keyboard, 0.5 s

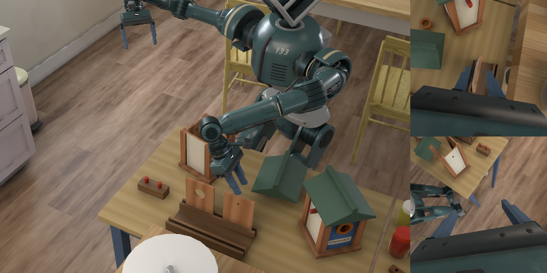R -231 989 1727, 19 81 -56, -95 0 -32, 100. L 120 1099 1083, 45 87 -22, -46 1 -89, 36. Base. Camera 1304, 1 64 77, 100 -1 0

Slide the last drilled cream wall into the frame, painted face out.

L> d1 f16 s2
